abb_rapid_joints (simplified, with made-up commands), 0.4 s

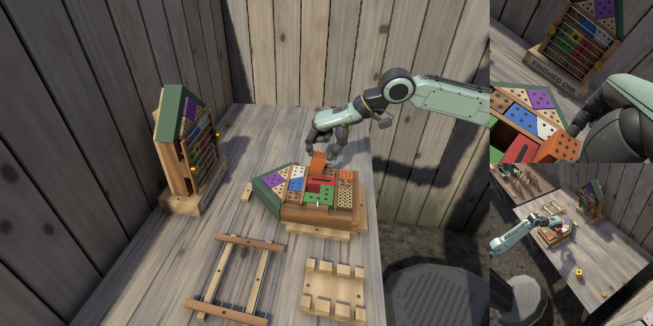R joints -29 -4 109 0 -57 3, 519 263 146, 15 11 -98, 88 44 19, 18, tips 20 30 149, 21 82 150, 8 54 76, -13 52 67. Torso joints 831. Base. Camera 168 874 637, 60 -53 -59, -71 -70 -10
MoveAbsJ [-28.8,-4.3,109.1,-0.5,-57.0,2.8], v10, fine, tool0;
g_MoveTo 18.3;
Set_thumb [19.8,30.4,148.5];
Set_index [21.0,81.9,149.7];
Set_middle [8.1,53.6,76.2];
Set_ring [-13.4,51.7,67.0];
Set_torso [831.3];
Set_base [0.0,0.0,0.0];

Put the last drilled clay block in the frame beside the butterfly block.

MoveAbsJ [-28.7,0.5,106.8,-0.4,-66.3,2.7], v50, fine, tool0;
g_MoveTo 3.3;
Set_thumb [23.0,55.4,141.5];
Set_index [24.2,58.1,142.6];
Set_middle [8.1,52.9,76.7];
Set_ring [-13.4,51.7,66.9];
